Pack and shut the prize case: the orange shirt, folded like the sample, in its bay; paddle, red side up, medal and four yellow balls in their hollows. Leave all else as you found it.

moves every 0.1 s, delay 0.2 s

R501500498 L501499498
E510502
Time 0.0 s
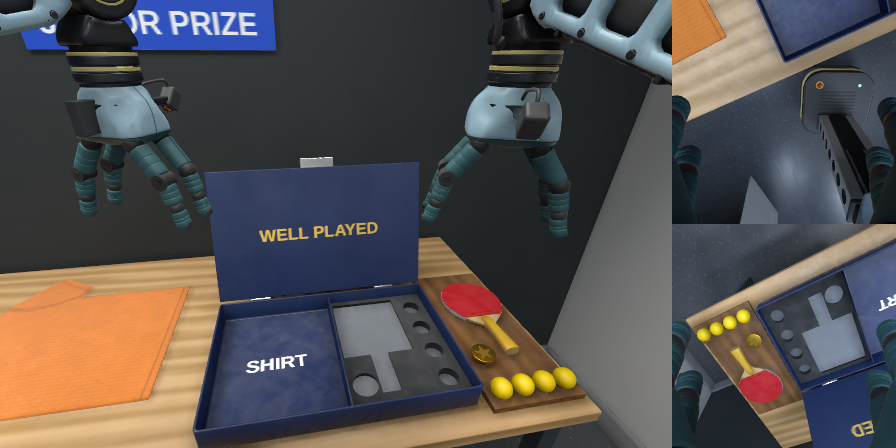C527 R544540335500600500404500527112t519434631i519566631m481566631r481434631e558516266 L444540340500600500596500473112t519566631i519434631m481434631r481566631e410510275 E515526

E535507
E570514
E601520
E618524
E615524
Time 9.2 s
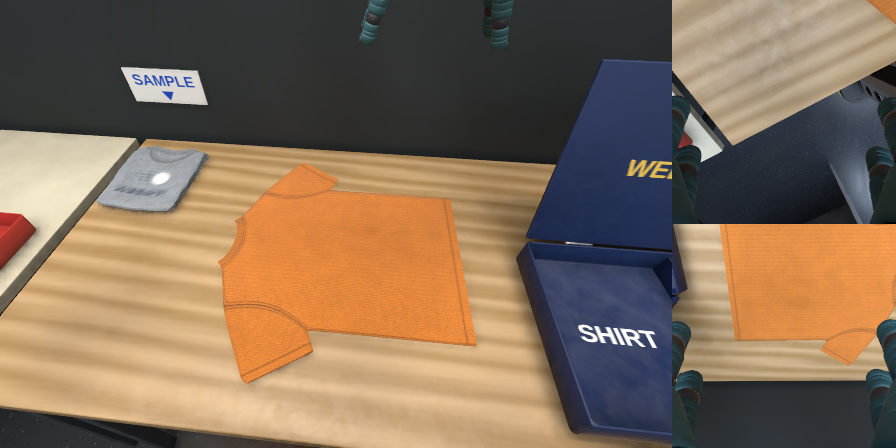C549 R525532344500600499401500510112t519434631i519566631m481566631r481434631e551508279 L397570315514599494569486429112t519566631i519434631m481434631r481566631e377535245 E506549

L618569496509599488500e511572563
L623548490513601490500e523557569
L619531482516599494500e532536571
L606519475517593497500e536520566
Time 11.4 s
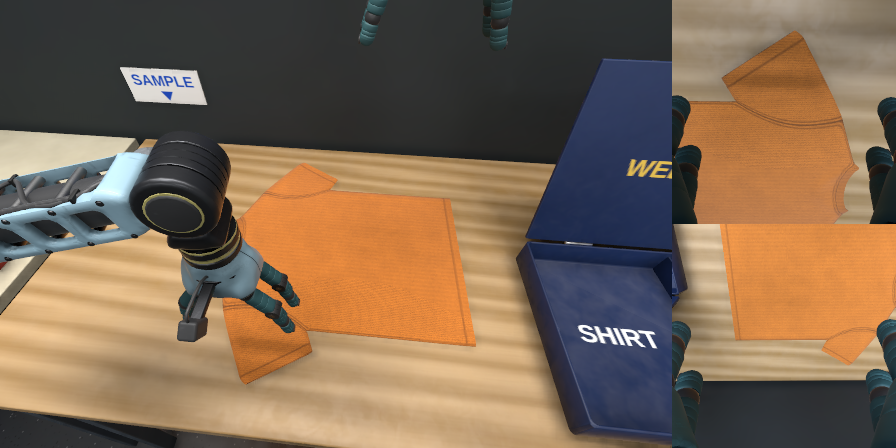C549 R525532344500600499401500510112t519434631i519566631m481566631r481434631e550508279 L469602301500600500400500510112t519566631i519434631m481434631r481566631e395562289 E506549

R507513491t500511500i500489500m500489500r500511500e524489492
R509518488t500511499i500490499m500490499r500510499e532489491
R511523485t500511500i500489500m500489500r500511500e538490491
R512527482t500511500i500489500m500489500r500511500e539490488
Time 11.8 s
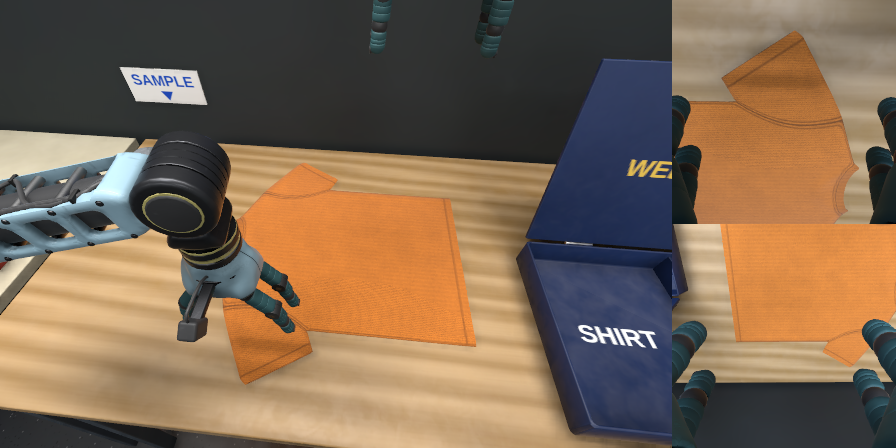C549 R526535343500600499401500510091t519447631i519554632m481554632r481446632e557504276 L469602301500600500400500510112t519566631i519434631m481434631r481566631e395562289 E506549

R512532479t500512500i500488500m500488500r500512500e539493488
R513535478t500512500i500489500m500489500r500511500e540498490
R514536477t500506500i500489500m500489500r500511500e538501491
R515536478t500505500i500495500m500495500r500505500
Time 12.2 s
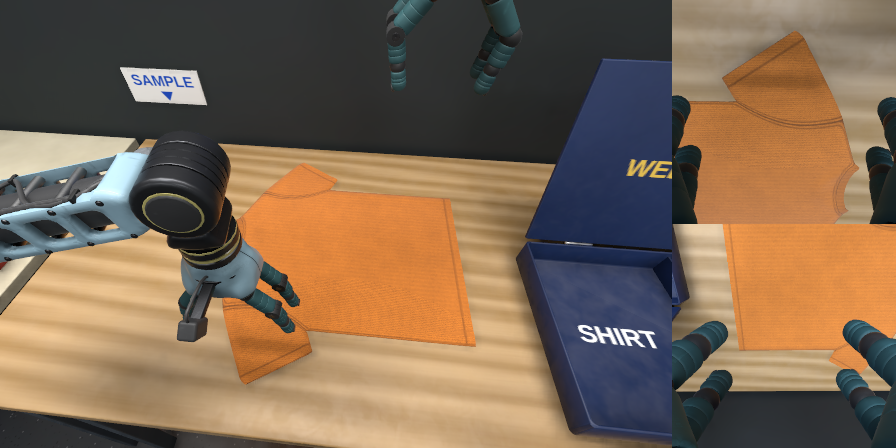C549 R529542338500600500401500510067t519459631i519543631m481543631r481457631e566501273 L469602301500600500400500510112t519566631i519434631m481434631r481566631e395562289 E506549

R515537478t500503500i500495500m500495500r500505500
R515537477t500504499i500494499m500494499r500506499e530506492
R514537477t500511498i500483497m500483497r500517497e531510495
R514537477t500501500i500499500m500499500r500501500
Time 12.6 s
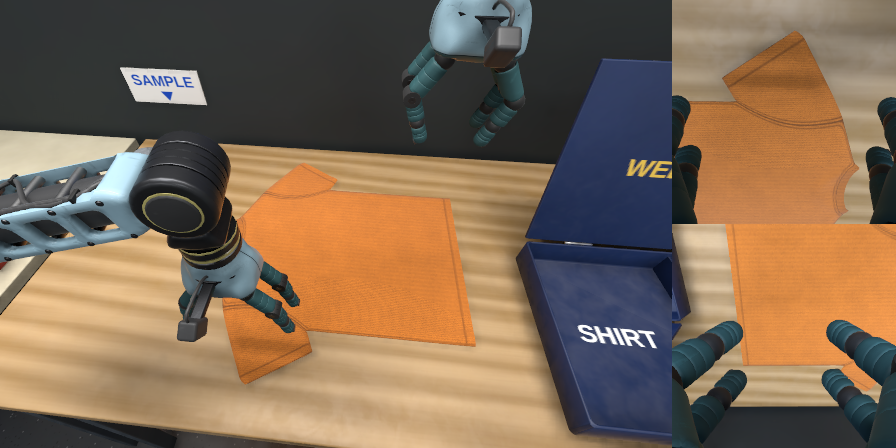C549 R533554332500600500401500510050t519468631i519534631m481534631r481466631e578501269 L469602301500600500400500510112t519566631i519434631m481434631r481566631e395562289 E506549

R515537478t500497501
R515537478
R514537478500499500500
R514537477
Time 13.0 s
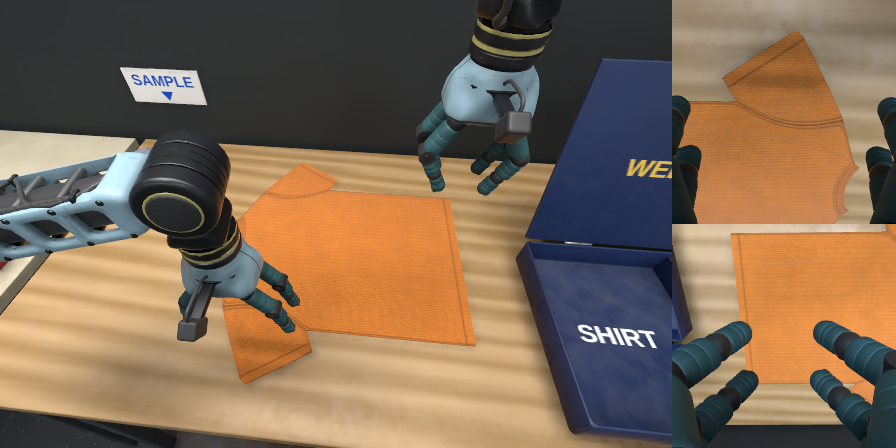C549 R538567325500600500401500511040t519471631i519528631m481528631r481472631e588504267 L469602301500600500400500510112t519566631i519434631m481434631r481566631e395562289 E506549

R514537477
R515537478e523517497
R514537478e523519498
R514537478
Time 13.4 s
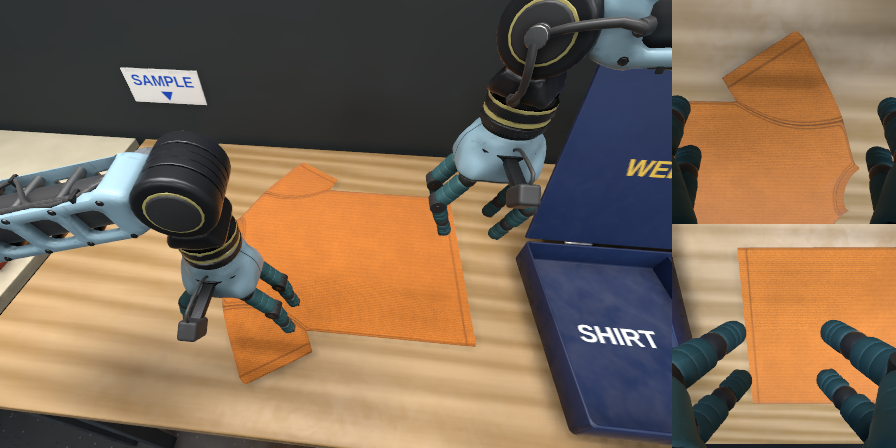C549 R542579318500600500400500510045t519469631i519531631m481531631r481469631e595506264 L469602301500600500400500510112t519566631i519434631m481434631r481566631e395562289 E506549

R514536479
R513534479e520520499
R511529482e520524501
R509525484e520527502
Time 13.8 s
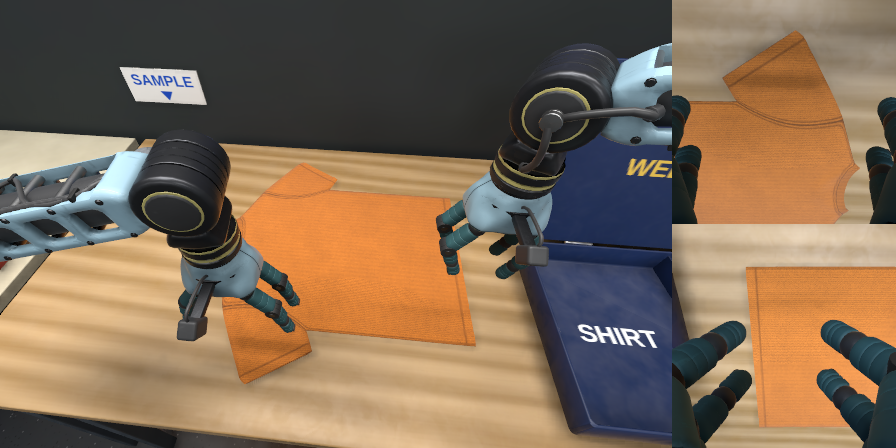C549 R547592311500600500400500510045t519469631i519531631m481531631r481469631e603513263 L469602301500600500400500510112t519566631i519434631m481434631r481566631e395562289 E506549

R507519488e516522501
R505514491e512517500
R503508494
hold
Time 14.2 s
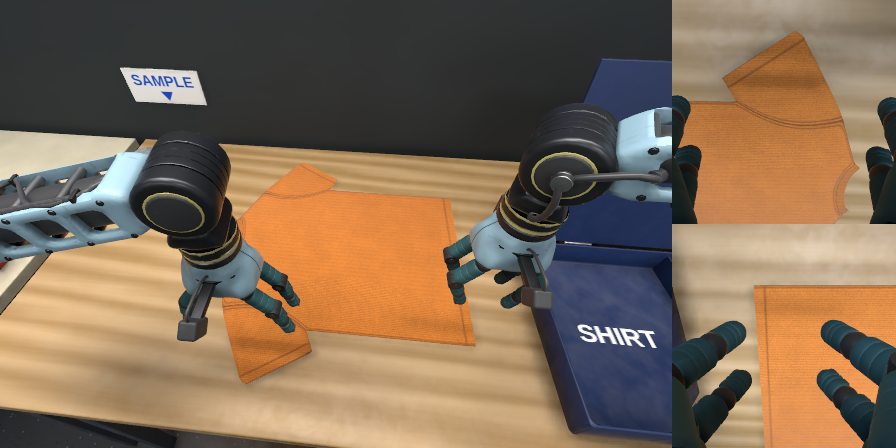C549 R550601306500600500400500510045t519469631i519531631m481531631r481469631e609521263 L469602301500600500400500510112t519566631i519434631m481434631r481566631e395562289 E506549

R500501498
hold
R500500499
hold
hold
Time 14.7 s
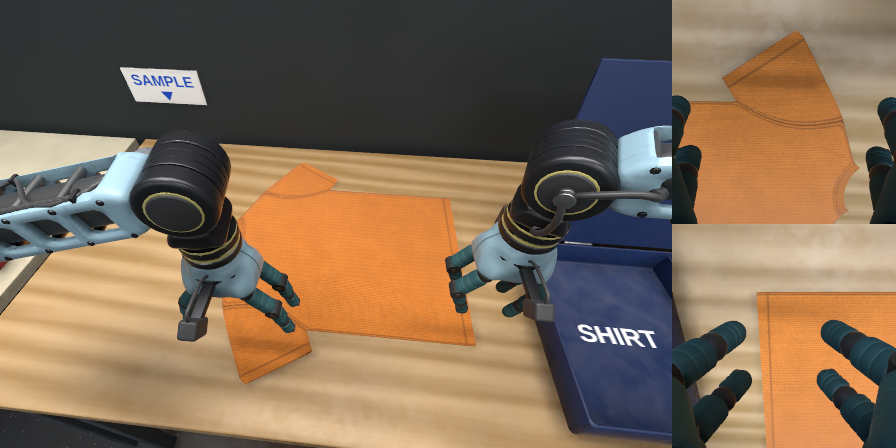C549 R551602305500600500400500510045t519469631i519531631m481531631r481469631e610522263 L469602301500600500400500510112t519566631i519434631m481434631r481566631e395562289 E506549

hold
R500499498
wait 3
R500502499 L500501497499500500500t500494500i500506500m500506500r500494500
R500504499499500500500 L500504496t500488500i500512500m500512500r500488500
R500508498498500500500 L500507494497500500500t500488500i500512500m500512500r500488500
R499511498497500500500 L500510493497500500500t500489500i500511500m500511500r500489500
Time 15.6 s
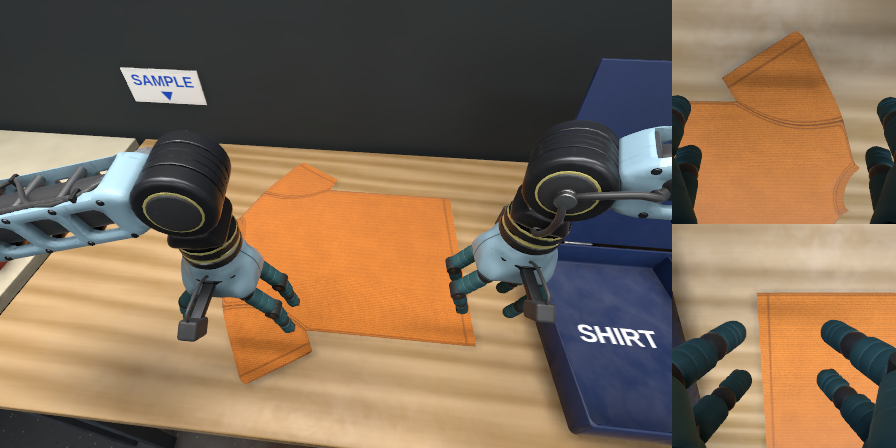C549 R551602305500600500400500510045t519469631i519531631m481531631r481469631e610522263 L469602301500600500400500510109t519562631i519437631m481437631r481563631e395562289 E506549

R499514497496500500500 L499513491496500500500t500489500i500511500m500511500r500489500
R499517497495500501500 L499516489495500500500t500489500i500511500m500511500r500489500
R499519497494500501500 L499518489494500501500t500489500i500511500m500511500r500489500
R498520497494500501500e498514513 L499519489494500501500t500489500i500511500m500511500r500489500
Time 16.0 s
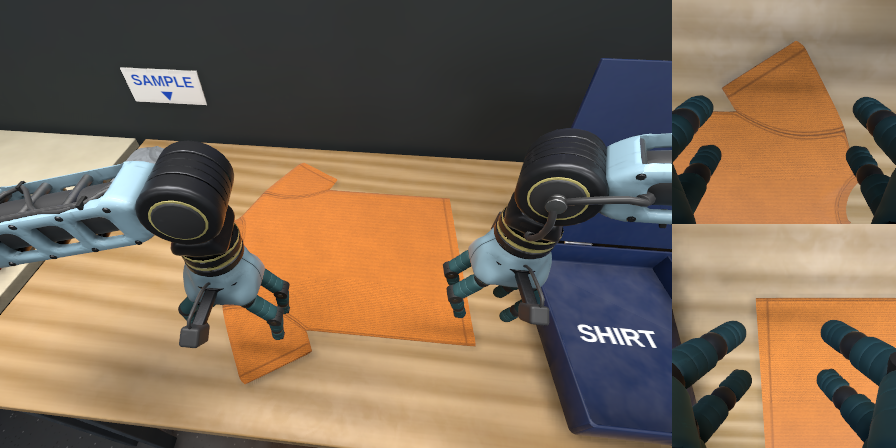C549 R551605305500600497400500510045t519469631i519531631m481531631r481469631e609523265 L469605299500600497400500510083t519549631i519450631m481450631r481550631e394563289 E506549

R498520497494500501500e499518513 L499520490494500501500t500489500i500511500m500511500r500489500
R498520497494500501500e498518513 L499520490494500500500t500495500i500510500m500509500r500491500
R499520498494500501500e497516512 L499520491494500500500t500496500i500505500m500505500r500495500
R499520498494500500500 L499520492494500500500t500497499i500503499m500504499r500496499
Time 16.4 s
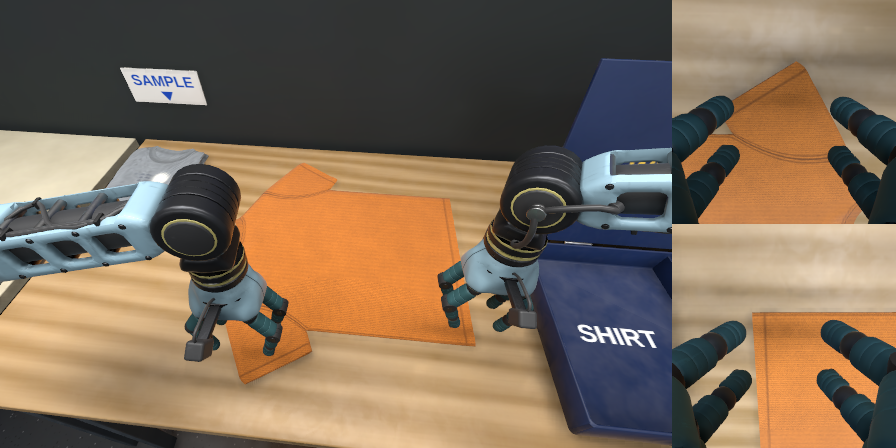C549 R550612304499599490400500510045t519469631i519531631m481531631r481469631e608527268 L468611296499600490400500510056t519535631i519463631m481463632r481537632e394566288 E506549

R500520498494500500500 L499520493494500501500t500491498i500511498m500512498r500488498
R500520498494500500500 L499521494494500501500t500500499i500501500m500501500r500499500
R500520498494500501500 L500520495494500501500t500502500
R499520499495500501500 L500520496494500500500t500504501
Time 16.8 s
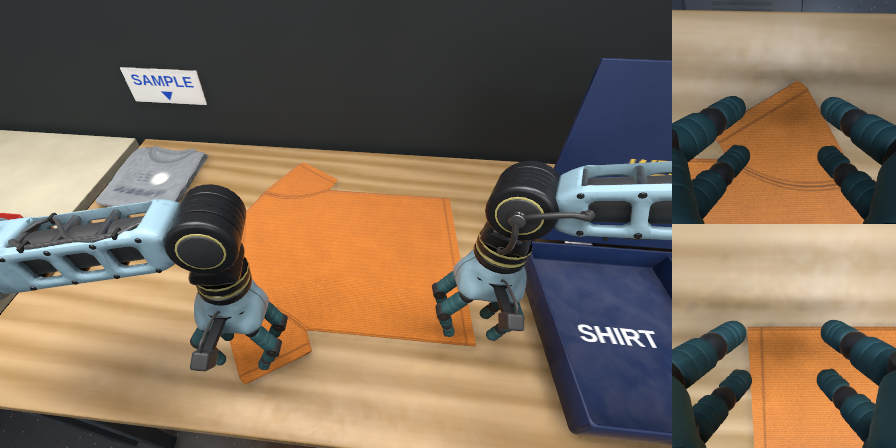C549 R550619303498598482400500510045t519469631i519531631m481531631r481469631e607532273 L468619293498598482400500510038t519527630i519472631m481473631r481527631e394570287 E506549

R499521499495500501500 L500520497495500500500m500498500r500502500
R500521499e498516508 L500521498496500500500
R500520499498500500500e499519507 L500521498
R500519499499500500500e499518506 L500521498
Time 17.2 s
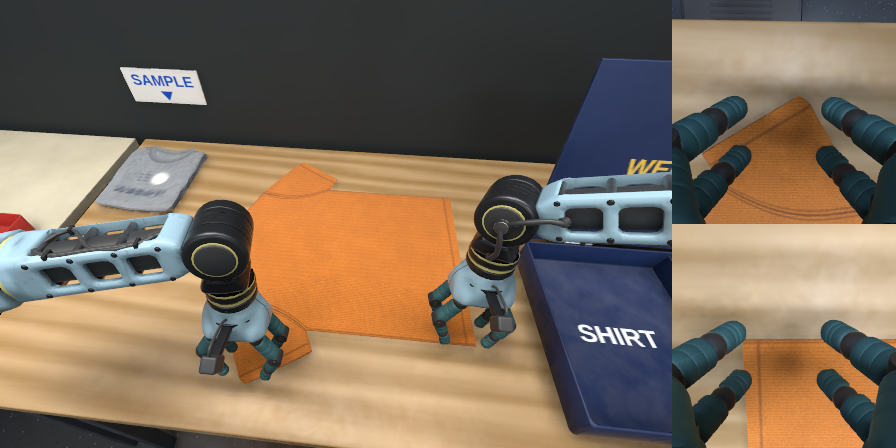C549 R550625303498597476400500510045t519469631i519531631m481531631r481469631e605535276 L468625292498597476400500510045t519531631i519469631m481469631r481531631e395572286 E506549

R500518499e499514505 L500518499
R500515499 L500516499500500500500
R500512499 L499512499
R500509499 L500509499
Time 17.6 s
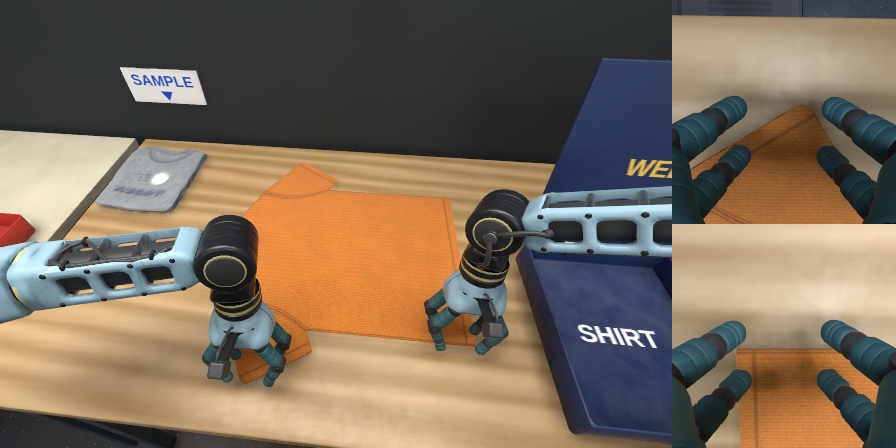C549 R550632303498596474400500510045t519469631i519531631m481531631r481469631e605541278 L468632291498597474400500510046t519531631i519469631m481469631r481531631e396575286 E506549

R500507499 L500507499
R500505499 L500506499
R500505499 L500505499
R500504499 L500504499
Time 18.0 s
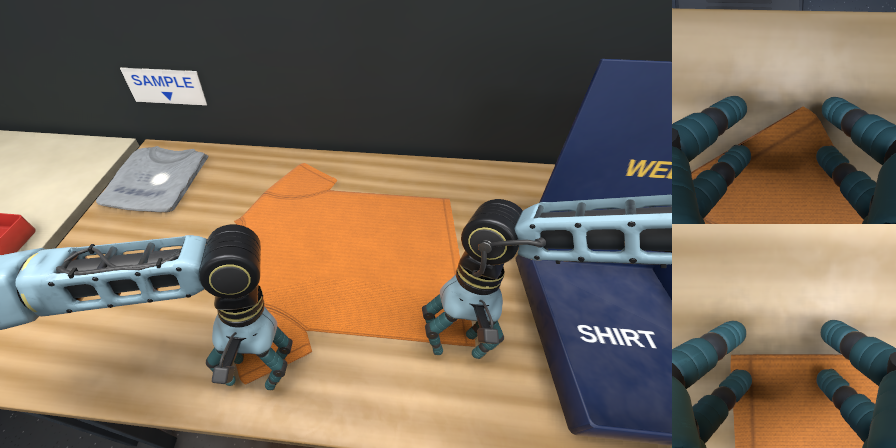C549 R550636303498597474400500510045t519469631i519531631m481531631r481469631e604543279 L468636291497597474400500510046t519531631i519469631m481469631r481531631e396576285 E506549

R500503499 L500503499
R500502499 L500503499
hold
R500501499
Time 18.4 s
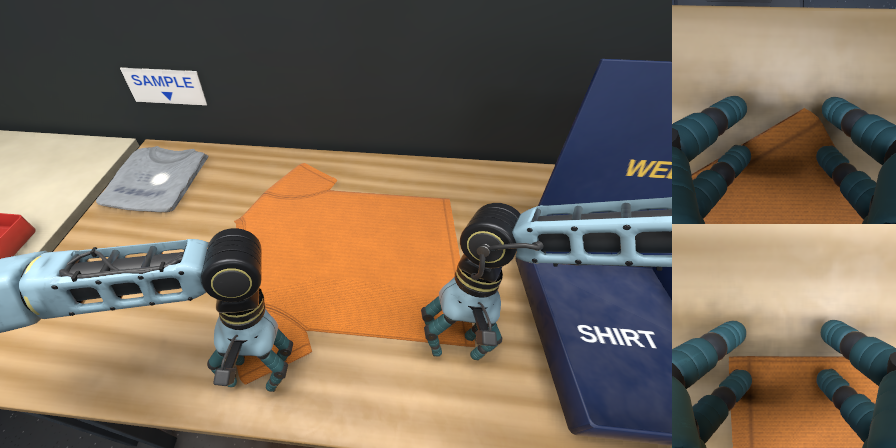C549 R550637303497597474400500510045t519469631i519531631m481531631r481469631e604543279 L468637291497597474400500510046t519531631i519469631m481469631r481531631e396576285 E506549

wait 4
Rm500501500
Rt500505500i500495500m500495500r500505500 Lt500495500i500505500m500505500r500495500
R499501499 L500501499
R498502499t500506500i500495500m500495500r500505500 Lt500495500i500505500r500495500
R497502499t500506500i500495500m500495500r500505500 Lt500495500i500506500m500505500r500495500
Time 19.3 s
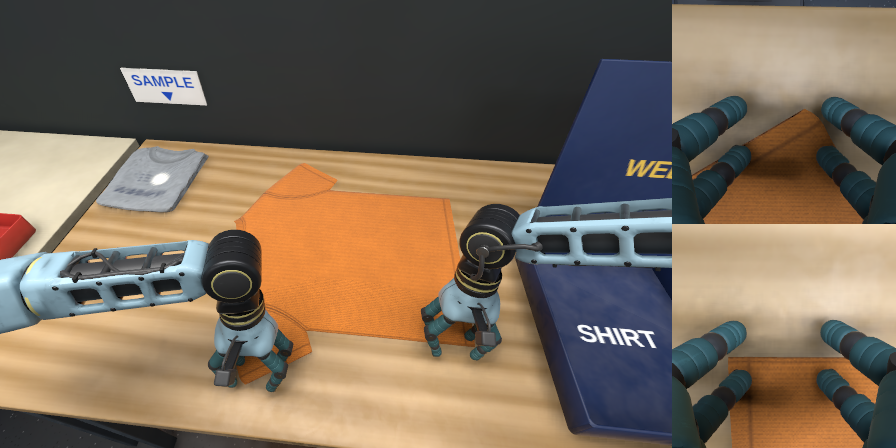C549 R550637303497597474400500510041t519471631i519529631m481529631r481471631e604544279 L468637291498597474400500510041t519529631i519471631m481471631r481529631e396576285 E506549

R497502499t500506500i500494500m500495500r500505500 Lt500495500i500506500m500505500r500495500
R497502499t500506500i500494500m500495500r500505500 Lt500495500i500506500r500495500
R497502499t500506500i500494500m500495500r500505500 Lt500495500i500506500m500505500r500495500
R497502499t500506500i500494500m500495500r500505500 Lt500495500i500506500r500495500
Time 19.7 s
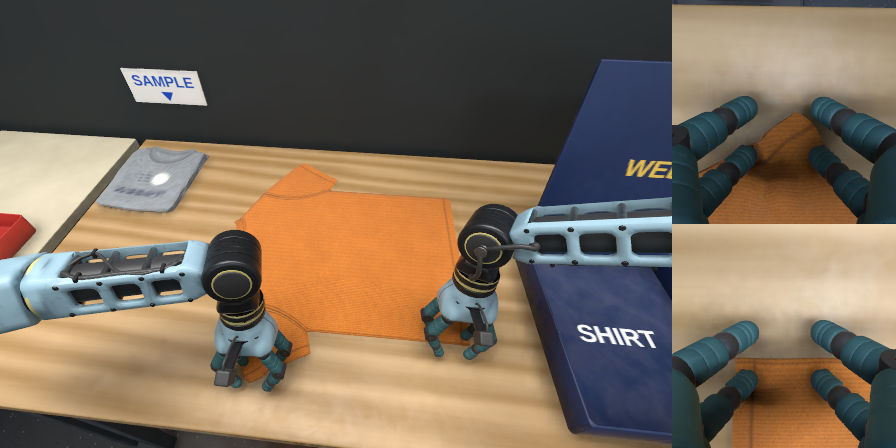C549 R549638303498597475400500510029t519478631i519523631m481526631r481474631e603544280 L468637291498597474400500510030t519523631i519477631m481474631r481524631e396577286 E506549

R497502499t500506500i500494500m500495500r500505500 Lt500495500i500506500m500505500r500495500
R496501499t500506500i500494500m500495500r500505500 Lt500495500i500506500m500504500r500495500
R496501499t500506500i500494500m500495500r500505500 Lt500495500i500506500m500504500r500495500
R496502499t500506500i500494500m500495500r500505500 Lt500495500i500506500m500504500r500495500
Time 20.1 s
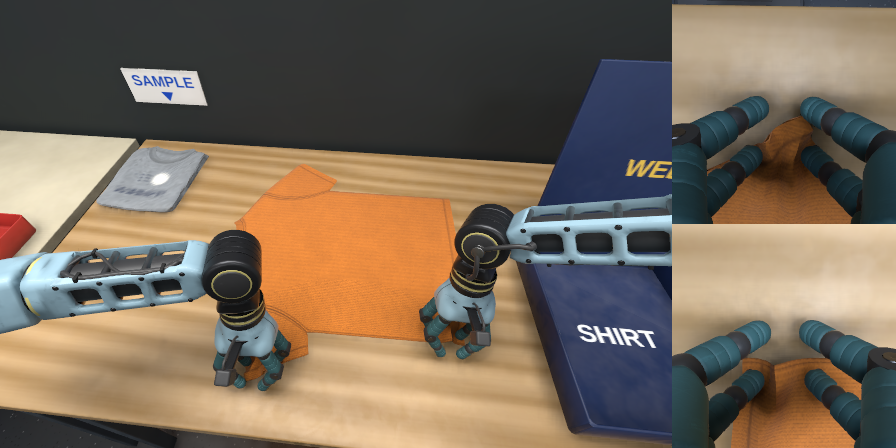C549 R548638303498597475400500510015t519485631i519516631m481521631r481479631e603544280 L468637291498597474400500510017t519517631i519484631m481478631r481519631e396577286 E506549

R497502499t500506500i500494500m500495500r500505500 Lt500495500i500506500m500504500r500495500
R497501499t500506500i500494500m500495500r500505500 Lt500495500i500506500m500504500r500495500
R497501499t500506500i500494500m500495500r500505500 Lt500495500i500506500m500501501r500495500
R497501500t500506499i500494499m500495500r500505500 Lt500495500i500506500m500499501r500495500
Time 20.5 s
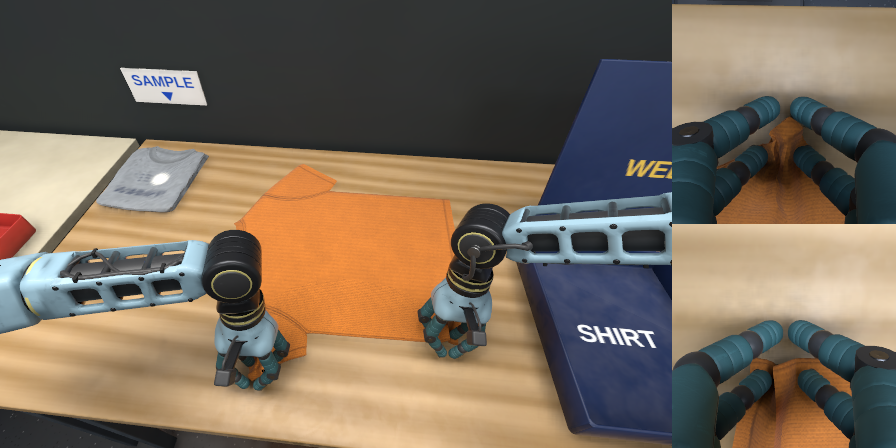C549 R547638303498597475400500510000t519494632i519509631m481516631r481485631e602544281 L468637291498597475400500510002t519510631i519491631m481482631r481513631e396577285 E506549

R497502500t500505499i500492499m500495500r500504500 Lt500495500i500506499m500498500r500495500
Rm500495500r500504500 Lt500494499i500506499r500495500
R499502499m500495500r500504500 Lt500493499r500495500
Rm500495500r500505500 Lr500495500
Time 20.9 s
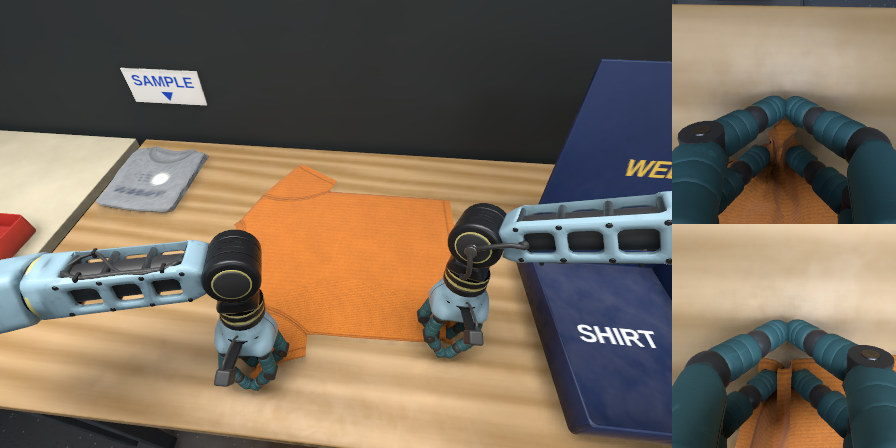C549 R546637303498597474400500510000t519496633i519508633m481511631r481489631e601544282 L468637291498597475400500510000t519507632i519494633m481482631r481508631e396577285 E506549

R500502499m500494500r500503500 Lr500495500
Rt500509496i500488494m500493497r500506497 Lt500493497i500510495m500503499r500496498
Rt500518490i500474485m500480489r500520489 Lt500484492i500525487m500518494r500484491
Rt500527483i500461472m500467477r500533478 Lt500475484i500538474m500532484r500472479
